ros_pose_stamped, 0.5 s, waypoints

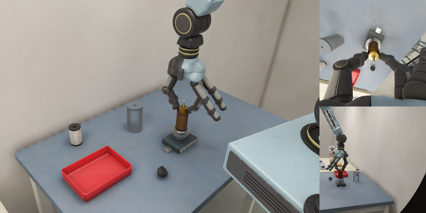R 471 151 959, 0 0 -100, -79 -61 0, 27, tips 0 -24 176, 30 125 157, 0 26 178, -30 120 161. Camera -181 629 1453, 73 -43 -53, -48 -87 5
pose: {position: {x: 0.4710, y: 0.1507, z: 0.9587}, orientation: {x: 0.897, y: -0.442, z: 0.000, w: 0.002}}
gripper: {position: 0.0269}
thumb: {thumb_x: 0.0000, thumb_y: -0.0241, thumb_z: 0.1762}
index: {index_x: 0.0303, index_y: 0.1246, index_z: 0.1566}
middle: {middle_x: 0.0000, middle_y: 0.0261, middle_z: 0.1779}
ring: {ring_x: -0.0303, ring_y: 0.1199, ring_z: 0.1612}

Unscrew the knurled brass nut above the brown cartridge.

pose: {position: {x: 0.4704, y: 0.1510, z: 0.9587}, orientation: {x: 0.998, y: -0.063, z: -0.004, w: 0.002}}
gripper: {position: 0.0080}
thumb: {thumb_x: 0.0000, thumb_y: -0.0037, thumb_z: 0.1671}
index: {index_x: 0.0303, index_y: 0.1109, index_z: 0.1674}
middle: {middle_x: 0.0000, middle_y: -0.0088, middle_z: 0.1632}
ring: {ring_x: -0.0303, ring_y: 0.1101, ring_z: 0.1688}
